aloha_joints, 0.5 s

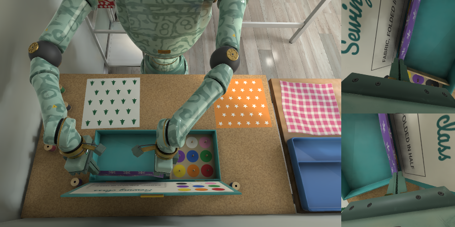R joints 84 32 -66 65 -135 86 -89, 700 -232 135, 39 19 -90, 92 1 40, 2. L joints 92 -4 -76 39 -135 79 -73, 704 -23 135, 38 -21 -90, -92 0 -39, 2. Torso joints 277. Base. Camera 775 1 842, -37 3 -93, 1 100 3
[1.603, -0.073, -1.330, 0.673, -2.352, 1.384, -1.270, 0.02, 1.471, 0.559, -1.145, 1.127, -2.352, 1.504, -1.560, 0.02, 0.277, 0.000, 0.000, 0.000]

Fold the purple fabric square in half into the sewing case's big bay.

[1.541, -0.017, -1.354, 0.793, -2.370, 1.373, -1.195, 0.04, 1.407, 0.586, -1.153, 1.187, -2.356, 1.474, -1.514, 0.05, 0.277, 0.000, 0.000, 0.000]
